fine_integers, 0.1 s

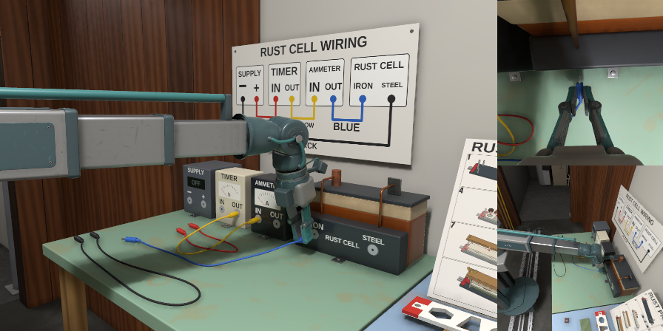R 789 -193 851, 28 0 -96, 0 -100 0, 11. Camera 103 -687 1141, 71 68 -16, 69 -72 0
78943,-19293,85142,31077,-75,4513,1117

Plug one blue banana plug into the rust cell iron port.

79090,-19281,85139,31079,-59,4513,0
